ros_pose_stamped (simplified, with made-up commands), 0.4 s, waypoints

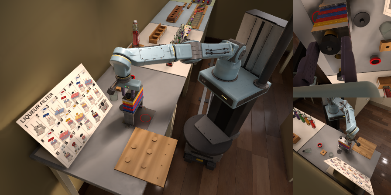R 766 -6 1059, 0 -1 -100, 67 -75 1, 35. Base. Camera 1024 636 1689, -37 -62 -69, -87 50 1
pose: {position: {x: 0.7664, y: -0.0065, z: 1.0593}, orientation: {x: 0.934, y: 0.357, z: -0.004, w: 0.006}}
gripper: {position: 0.0348}
base: {forward: 0.0000, left: 0.0000, turn_left: 0.000}

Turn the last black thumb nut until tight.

pose: {position: {x: 0.7718, y: 0.0070, z: 1.0592}, orientation: {x: 0.690, y: 0.724, z: -0.005, w: 0.003}}
base: {forward: -0.0002, left: -0.0002, turn_left: 0.001}
